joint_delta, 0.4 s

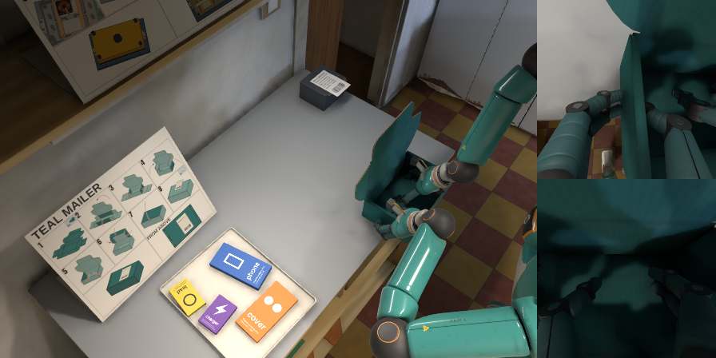R joints 135 25 -133 113 62 -44 -144, 491 -42 868, 53 -4 -85, 5 -100 8, 65, tips 0 -43 146, 12 37 146, -12 41 147. L joints 63 53 -57 129 -145 81 -6, 473 98 874, 57 -19 -80, -7 -98 19, 5, tips 0 12 143, 12 -10 145, -12 -11 145. Torso joints 456. Base. Camera 249 835 2008, 40 -45 -80, -76 -65 -1

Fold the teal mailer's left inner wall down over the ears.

R617612521580606545415496t500503499i500500500m500497499 L501499500499502500499495t500485492i500515493m500515493 B500500500
